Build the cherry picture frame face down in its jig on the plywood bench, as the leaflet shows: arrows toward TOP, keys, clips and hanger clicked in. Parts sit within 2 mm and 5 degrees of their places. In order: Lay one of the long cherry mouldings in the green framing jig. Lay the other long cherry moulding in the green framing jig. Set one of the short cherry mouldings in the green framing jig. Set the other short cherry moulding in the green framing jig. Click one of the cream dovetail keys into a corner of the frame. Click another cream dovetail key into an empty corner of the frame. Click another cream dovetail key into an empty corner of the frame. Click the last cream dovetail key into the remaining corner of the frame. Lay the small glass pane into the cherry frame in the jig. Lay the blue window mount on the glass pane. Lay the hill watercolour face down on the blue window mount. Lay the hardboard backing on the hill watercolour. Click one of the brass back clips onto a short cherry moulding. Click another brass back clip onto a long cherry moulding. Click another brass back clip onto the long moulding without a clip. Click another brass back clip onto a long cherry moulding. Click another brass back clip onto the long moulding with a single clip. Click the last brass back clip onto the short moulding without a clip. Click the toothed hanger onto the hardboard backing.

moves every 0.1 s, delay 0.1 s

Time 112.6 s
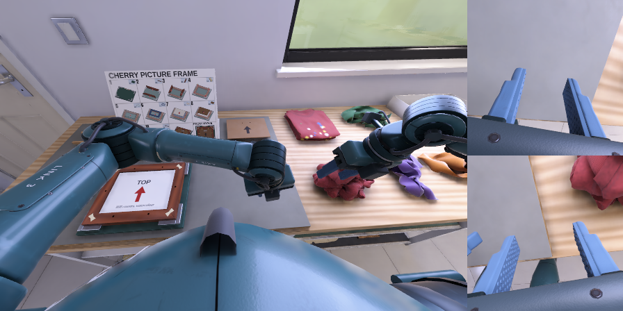C548 R567584310480596521598519507058e635534250 L527602306520595525597477510041e442550304 E496548

B500490500
B500493500
B500496500
hold
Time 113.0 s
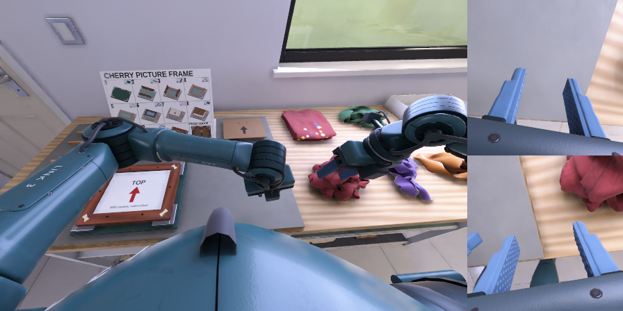C548 R567584310480596521598519507058e635534250 L527602306520595525597477510041e442550304 E496548

hold
hold
hold
R494504515501500500500 L495500515501500500540
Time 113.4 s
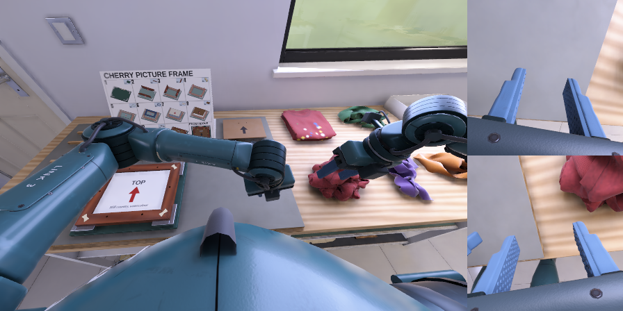C548 R567584310480596521598519507058e636534250 L527602306520595525597477510041e443550304 E496548

R487508531502500501500 L489501531502500501540
R481511544503501501500 L484502545503499501540
R479513551504501501500 L482501552504499501534
R477514556505501502500 L480501557505500501500
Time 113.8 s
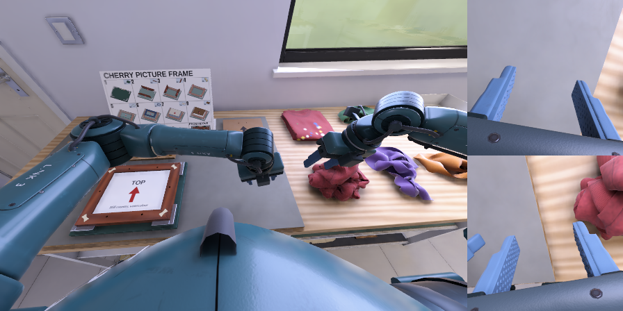C548 R561587324479595524598520506058e633537261 L522602320518594528597478510065e438550304 E496548

R476514557505501502500 L480501558505500501500
R476513556505501502500e475509541 L480501557505499501500
R476513556506501502500 L480500557505499501500
R477513557506501501500 L480501558505499501500
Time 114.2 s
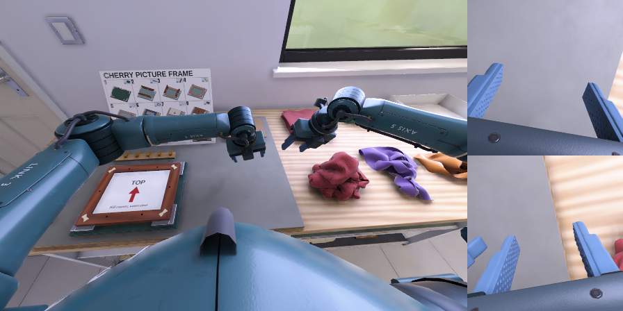C548 R551593348477592530597522507058e623543281 L513602345516593534597479509086e433548304 E496548

R477513557505501501500 L480501557505499501500
R477513557505501502500 L480501556505500501500
R477513556506501502500 L481501556506500501500
R477513556506501502500 L482503555506499501500
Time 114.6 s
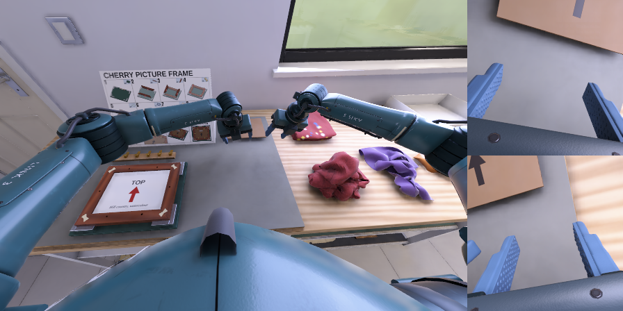C548 R539599375475589537597525507058e604549299 L503603372514590541598481508086e436547305 E496548

R479514553505501502500 L483506551505499501500
R485519537504501501500 L488514535503500501500
R492523520 L494520518502500501500
R498515508502500500500 L499515506
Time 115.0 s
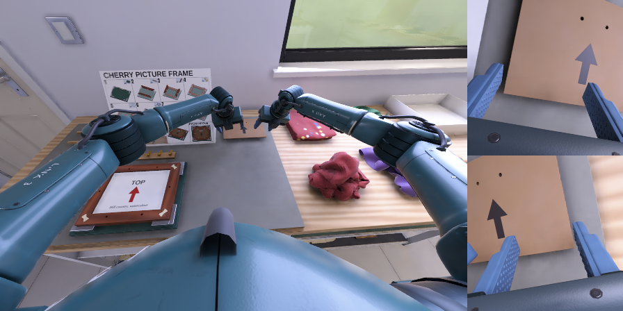C548 R532606390474587541596526507058e591552305 L498607387513589544598481508086e444549305 E496548

hold
R500500500
L501500499
hold
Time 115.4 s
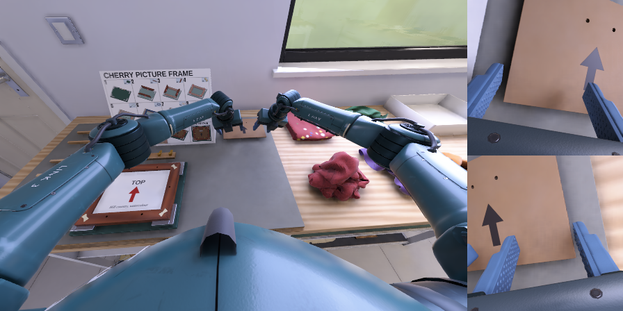C548 R532609391473587542596526507058e589554306 L497610388513588545598482508086e446551304 E496548

hold
R499504501 L501505501
R498509502 L501509502
R498510502 L502510502
R499508501 L501508501
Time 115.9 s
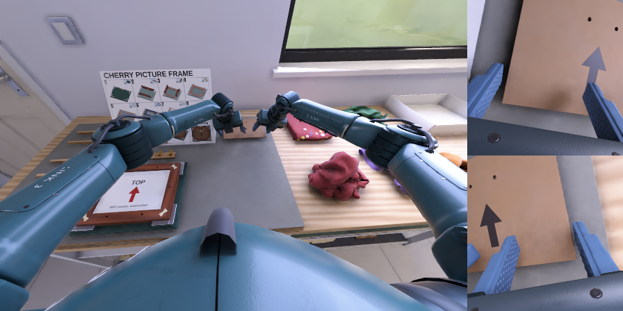C548 R531611392473587542596526507058e588555306 L498612389513588545598482508086e447552304 E496548

R498505500 L502505500
R497503500 L503503500
R495500500 L506501501
R493500500 L507500501
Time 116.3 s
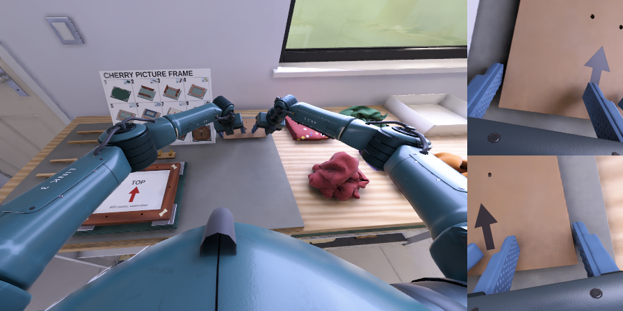C548 R531613392473587542596526507058e587556306 L499614389513588545598482508086e449553304 E496548

R493499499 L507499500
R492498499 L508498499
R492496499 L508496499
R492493499 L508493499
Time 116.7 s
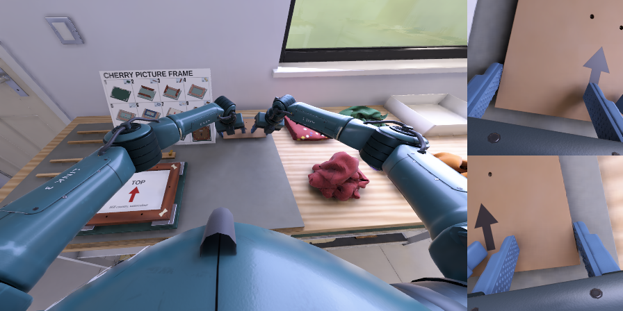C548 R530613392475587542597525506059e586556307 L499615389511588545598483509087e452552304 E496548

R493488499 L508488499
R493484499 L508485499
R492488499 L508488499
R492495499
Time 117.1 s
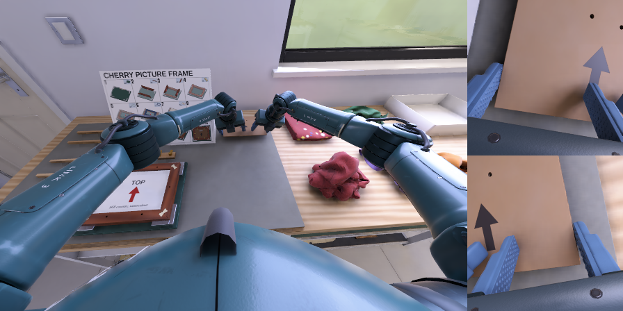C548 R530609392475587542597524506059e587554307 L499611390511589545598483509087e451551304 E496548

hold
hold
hold
R492488491 L508489491
R493480482 L508480482
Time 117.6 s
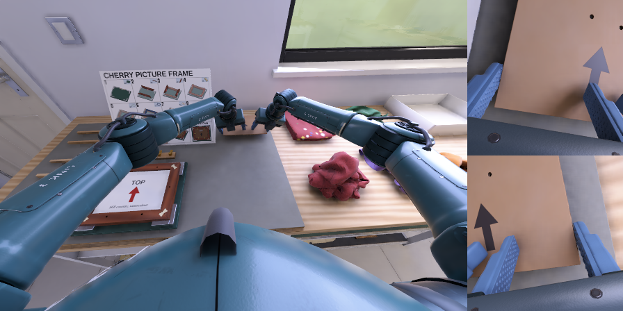C548 R530608392475587542597524506059e587554307 L499610390511588545598483509087e451550304 E496548

R493478473 L508478473
R492485467e523492490 L508485467
R492492462 L507492462
R491496459 L506496459e472495497
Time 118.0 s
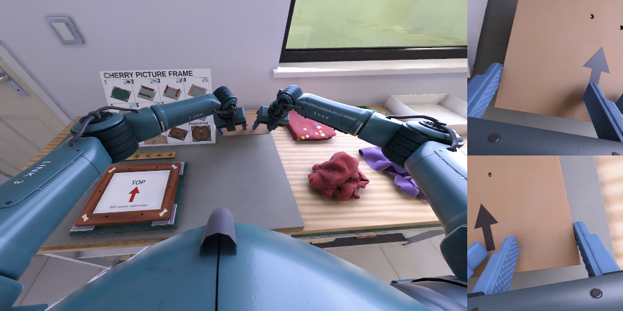C548 R530601380476587543597524506059e598550302 L499603378510588546598484509087e435547304 E496548

R491499458 L506498458
R490499459 L505498459
R487499458 L502499459
R484499459 L499499460
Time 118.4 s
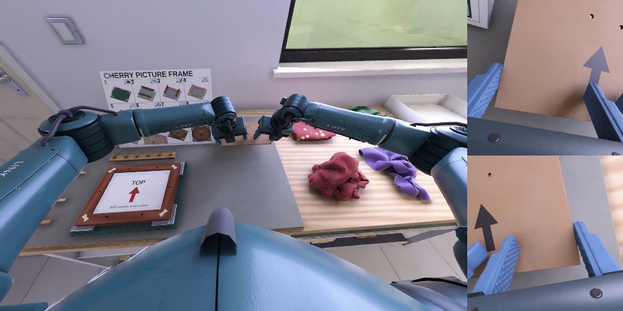C548 R530601366476587543597524506059e605550298 L499602363510588546598484509087e428546303 E496548

R479499460 L494499461
R474499462499499503500 L489499462
R469499466 L484499466499502498500
R464499470e485503511 L480499470
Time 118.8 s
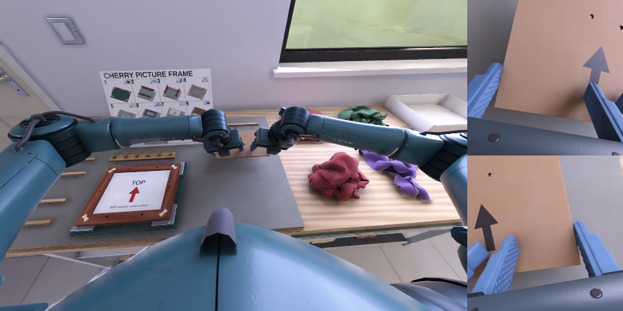C548 R525601350476587543597524506059e607552296 L494602347510588546598484509087e417546300 E496548

R460498474499498502500 L476498475499501497500
R458498477 L473498478e467496482
R457498479 L472498481e467494480
R456498480 L471498482
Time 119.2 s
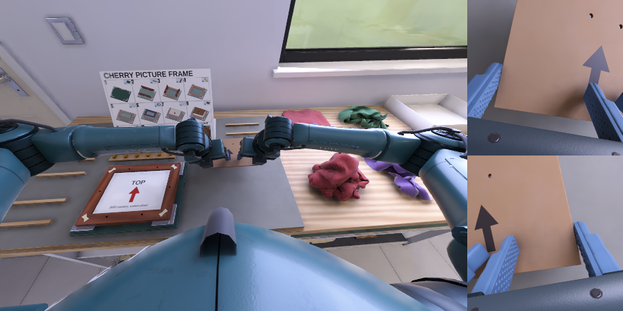C548 R512601339477588542597523505060e599553301 L481602336510589545598484510087e404545293 E496548

R456498481499498503500 L471498482499501498500
R455499481 L470499482
R456498481499499503500 L471498482
R456498481 L471498482500502497500
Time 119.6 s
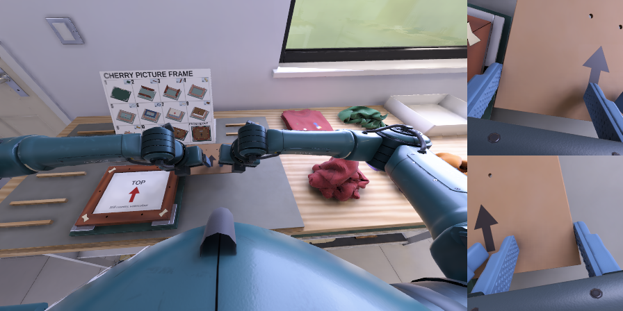C548 R497601332476588541597523506060e585556307 L466602328510589544598484510088e390544282 E496548

R456498481 L471498482499502497500
R456498481499498503500e460502507 L470499482
R456497481 L471499483e477492461
R456497481 L471498483
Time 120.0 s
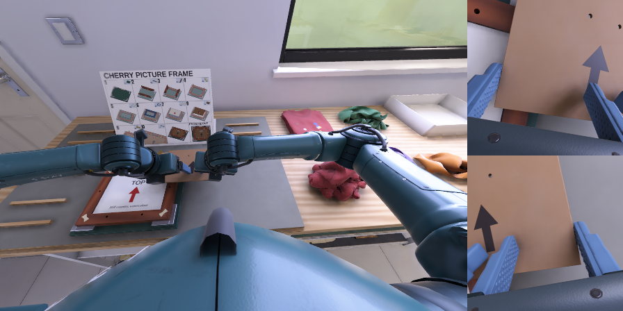C548 R479601323477589540597523505060e565558311 L449602320511590543598484510087e375541262 E496548

R456498481499499503500 L471497482500501497500
R456498480 L470499482
R457497481 L471499482
R457498481 L471498483500501498500
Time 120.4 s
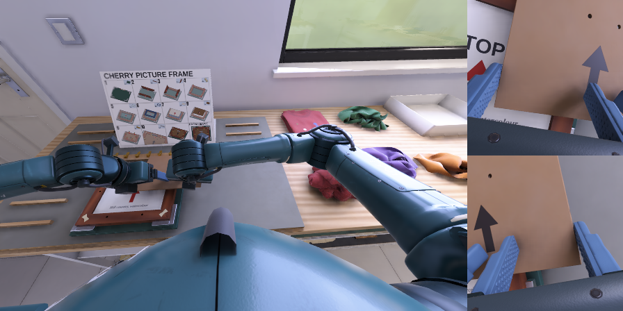C548 R466601317477589539597523505060e552559310 L435602314511590542598484510087e370539248 E496548

R457498481499499503500 L471498483499501498500
R457498481 L471499483
R457497481 L471499482
R459498482499499503500 L473499483500501497500
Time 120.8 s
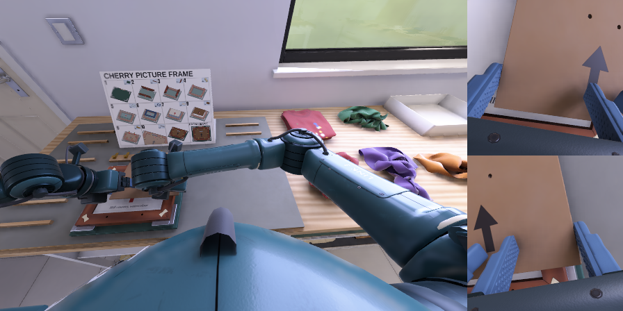C548 R450601310477590538597523504060e536559307 L420601306510591541598484510087e367536228 E496548

R465501485497499503500 L480502487498501497500
R474503489496499503500 L489505491496501497500
R484502493 L498504496
hold
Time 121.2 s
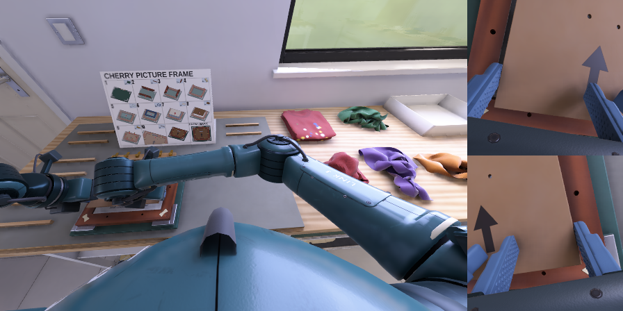C548 R438602304477591535597523504060e524559302 L408602301511592538598484511088e368533216 E496548

hold
hold
R494501498498499503500 L508502499499502497500
R494503497 L508505498
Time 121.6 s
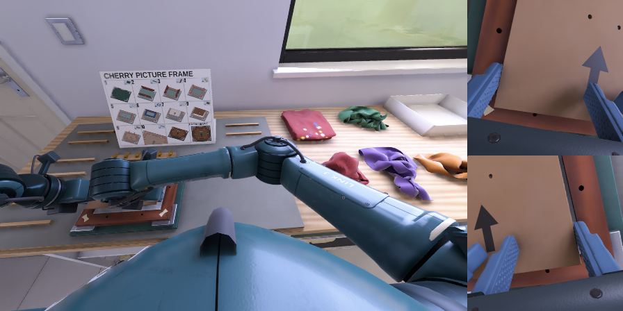C548 R438602303477591534597523504060e523559301 L407603300511592537598484511088e368533216 E496548

R494503497 L508505499499502497500
R494502497499499502500 L508503500
R494501498 L508502500
R494501498 L508503500
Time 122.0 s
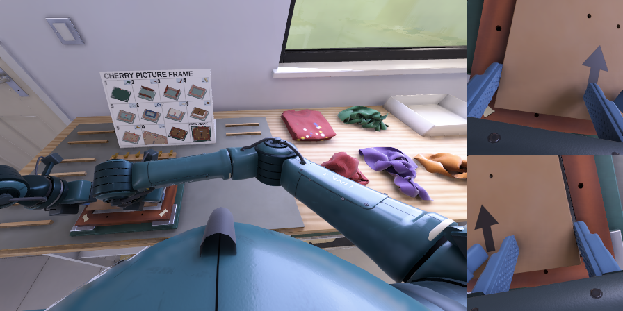C548 R438604303477592532597523503060e524560301 L407605300512593535598483510087e368533217 E496548

R494502498 L508503500
R494502498 L508503500
R494501499 L508502501
R494500500 L508502502
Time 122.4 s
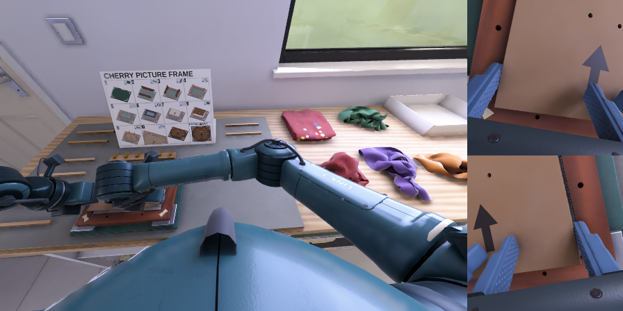C548 R438606303477592532597523503060e524561301 L407606300512593536598483510087e368533217 E496548

R494499500
hold
hold
R494493499 L508495500
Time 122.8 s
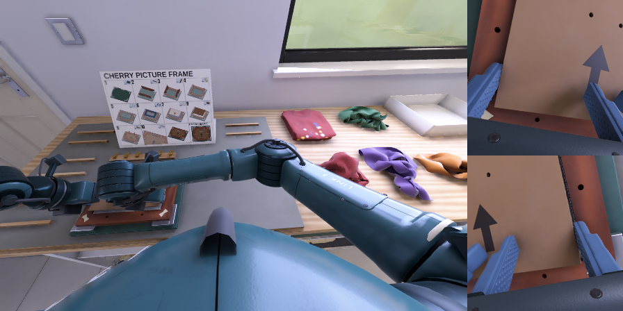C548 R438606304477592532597523503060e524561301 L407606301512593536598483510087e368533218 E496548

R494489498 L508491500
R495491497498500503500 L509493499498501497500
R495497495496500502500 L509498498496501497500
R495500496 L509501498
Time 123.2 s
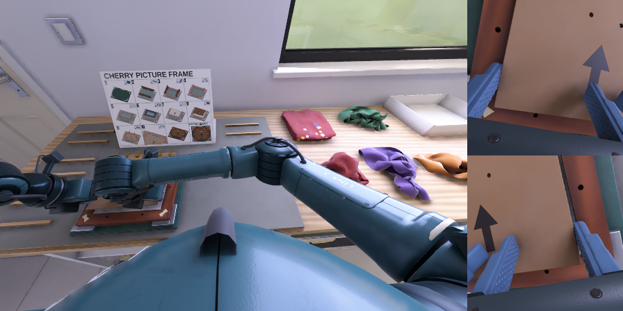C548 R438603304478592531597523502060e524560301 L408604300512593534598483511087e368533218 E496548

R494501497 L508502499
R494501498 L508502499
R494502498 L508502500
R494502499 L508502501
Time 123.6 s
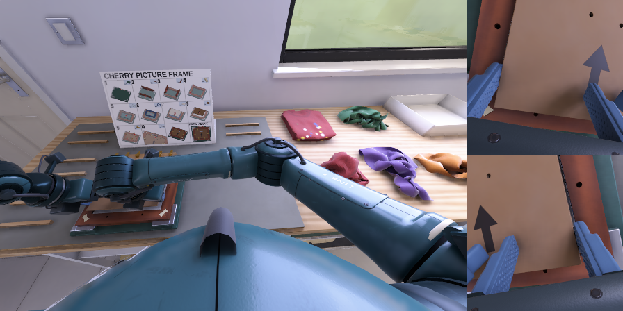C548 R438604303478593529597522502060e524560301 L408605300512594532598483511088e368534219 E496548

R494501499 L508502501
R494501500 L508502501
R494500500 L508502502
hold
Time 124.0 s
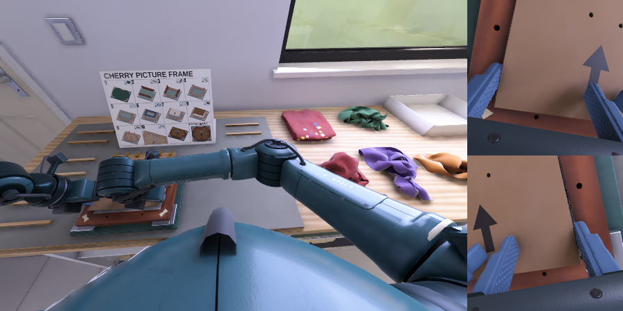C548 R438606304478593529597522502060e524561301 L408606301512594532598483511087e368534219 E496548

hold
hold
R496498499 L505499499
R499498499 L502499499
L501499500
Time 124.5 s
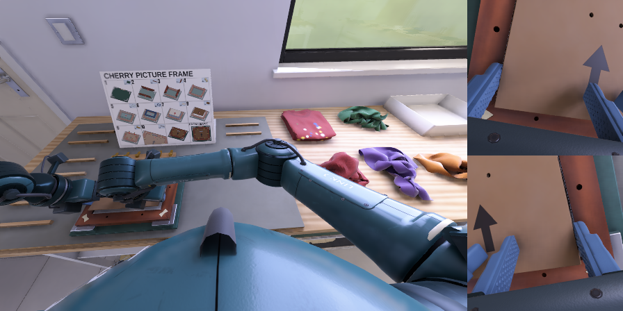C548 R438606304478593529597523502059e524561301 L408606301513594532598483511087e368534220 E496548

R500499499 L500500500
L500500500
R501500500 L499500499
R502500501
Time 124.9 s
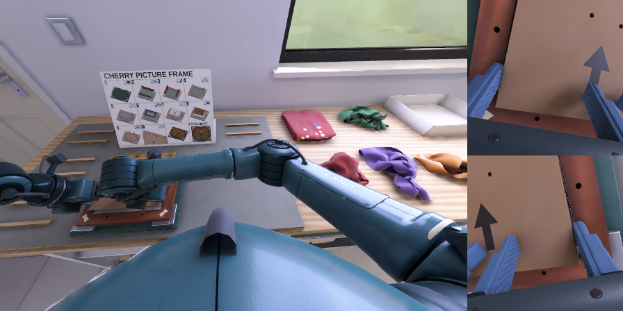C548 R438605303476593529597524502058e525561301 L407606301515594532598481510086e368534219 E496548

L498499500
R502498500 L498498500e499502497
R502496500 L498496500e499502496
R502492500 L499492500e500501496
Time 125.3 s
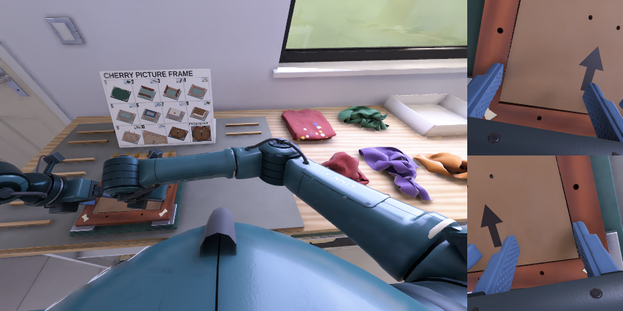C548 R439604303476593529597525503058e526561302 L407605301515594532598481510086e368533218 E496548

R501488500 L499488500e500499496
R501489500 L499489500e500499496
R500492500 L500492500e499500498
L500496500
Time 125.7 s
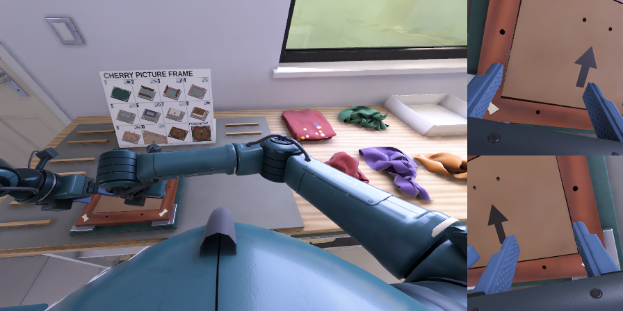C548 R439600304476593529597525503058e526559303 L406601301515594532598481510086e368534217 E496548

hold
hold
hold
R512496500495500496488 L496501513497493499460
R526492499489500492500 L492502527493486498460
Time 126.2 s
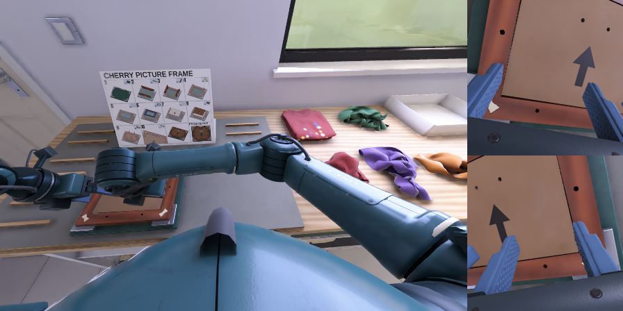C548 R439600304476593529597525503058e526559303 L406601301515594532598481510086e368534216 E496548

R537489500485501488500 L490503541490479497460
R542488499483501487500e518483513 L487503548488475497460
R537489498484500488500e519476514 L486503550488473498461
R528491499488500491500e513479510 L486502551488472500500
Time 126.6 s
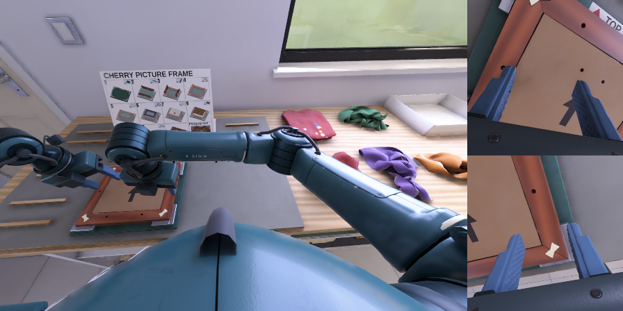C548 R453595303490599511600510499046e532555307 L401602316511597523590481540057e368536236 E496548

R515495499493500494500e506490504 L485502552489472501500
R506499500e501497501 L485503551490472502500
Re499500500 L485505550490472503500
L486508545491475503500
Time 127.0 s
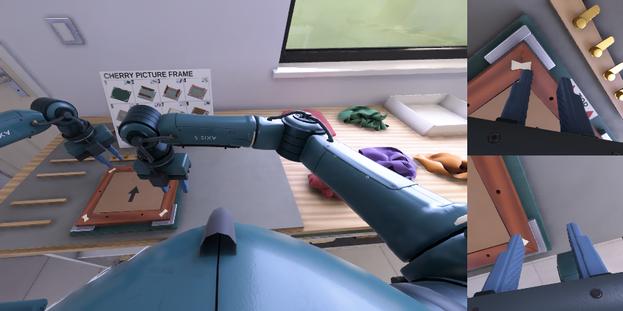C548 R461593303499600499600501498046e536550309 L395603338504600509565491575027e375538262 E496548

L490515531495483503500
L495520515498491502500
L497514505
hold
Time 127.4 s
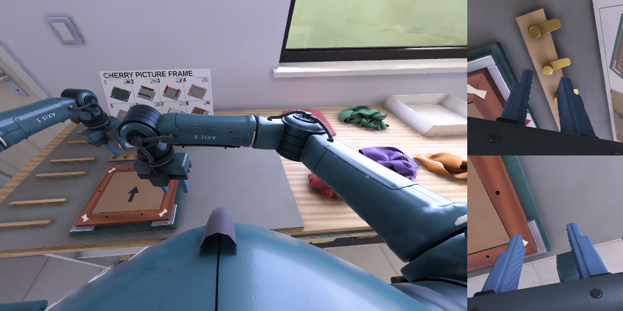C548 R461593303499600499600501498046e535550309 L391609351500600500543500590027e386541278 E496548

hold
L500501500
L499501500500500500496
L499503500
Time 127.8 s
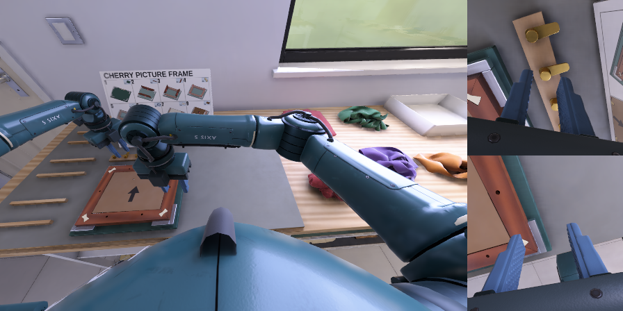C548 R461593303499600499600501498046e536550309 L391610352500600500543500590027e386542279 E496548

L500506500
L500510501
L500511500
L500508500
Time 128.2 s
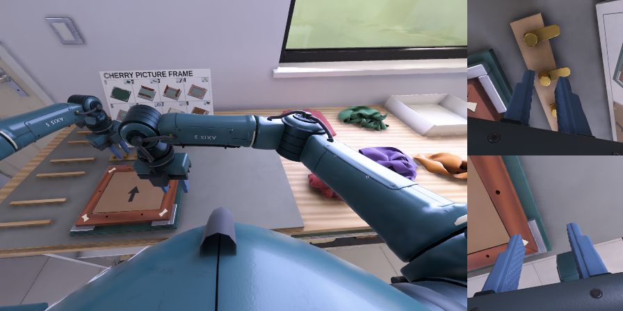C548 R461593303499600499600501498046e536550309 L390613352500600500543500590023e387543279 E496548

L500503500500500500477
hold
L500500500
hold
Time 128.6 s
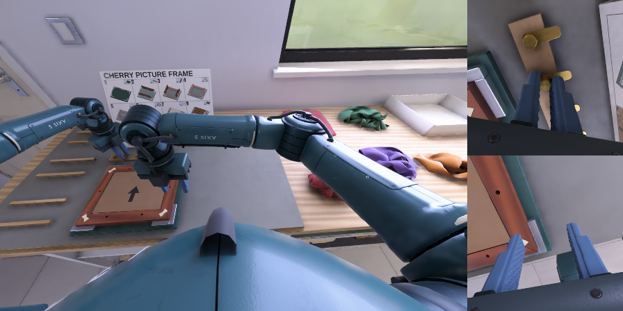C548 R461593303499600499600501498046e536550309 L390615352500600500543500590011e387544279 E496548

L500498500e500495501
L500485500
L500472497500503500500
L500470484500516500500
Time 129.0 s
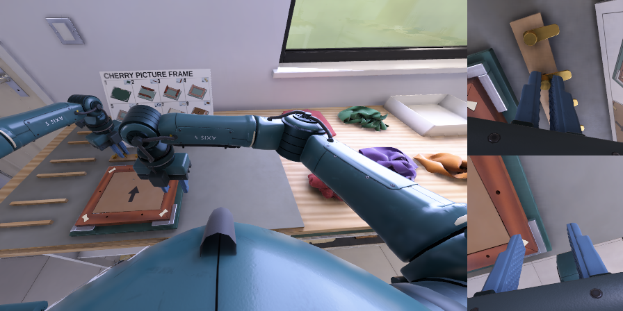C548 R461593303499600499600501498046e535550309 L390609352500600500544500590011e386540278 E496548

L501475470500532500500
L501486459500543500500
L501495453499549500500
L502500451499551499500
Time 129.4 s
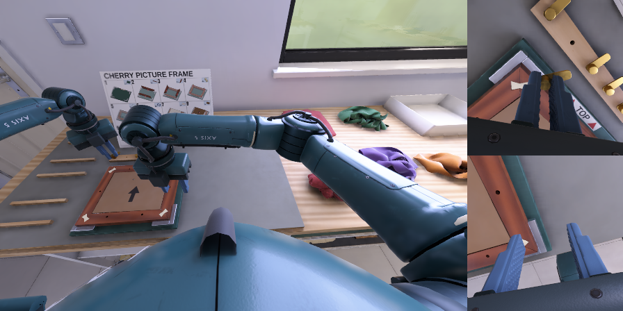C548 R461593303499600499600501498046e536550309 L391602338499600500581500559011e378537268 E496548

L502501451499551499500
L502501452499551499500
L502502454500549500500
L501507465500538500500
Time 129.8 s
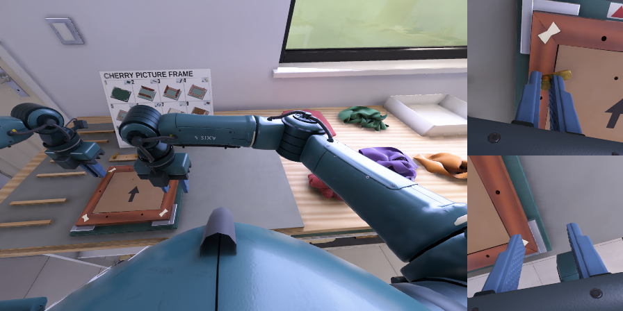C548 R461593303499600499600501498046e536550309 L392602318500600500599500487011e370536250 E496548

L501513478499523500500
L500510490499511500500
L500504497
hold
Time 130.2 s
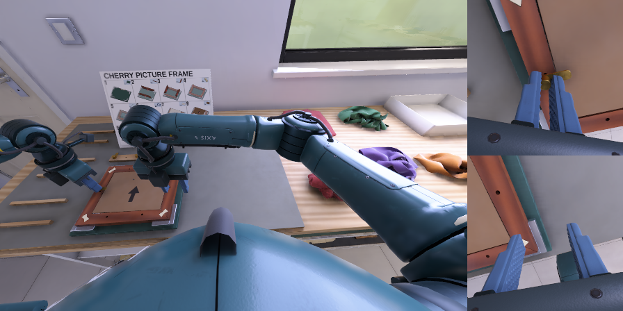C548 R461593303499600499600501498046e536550309 L392606309500600500591500458011e368537241 E496548

hold
L500501500500501500500
L500502500
L500502500
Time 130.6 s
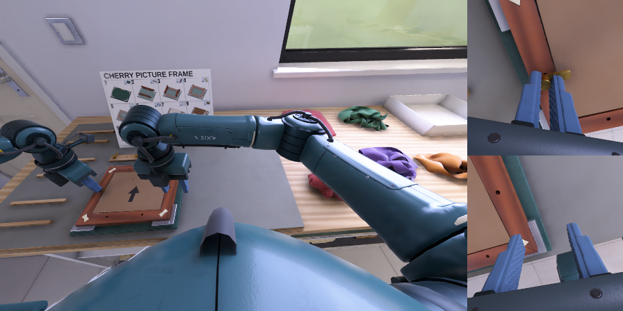C548 R461593303499600499600501498046e536550309 L392606309500600500590500457011e368537241 E496548

L500503501
L500504501
L500504500
hold
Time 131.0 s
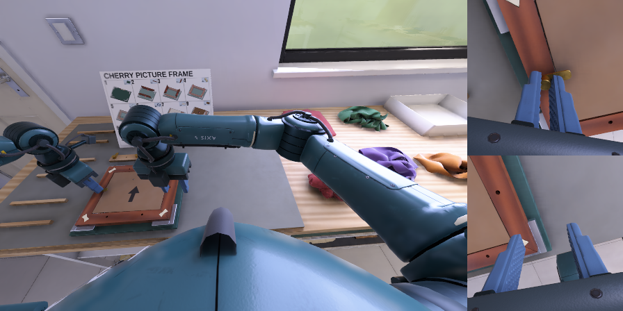C548 R461593303499600499600501498046e536550309 L392608309500600500590500457011e368537241 E496548

hold
hold
L500503500
L500506500
L500509500
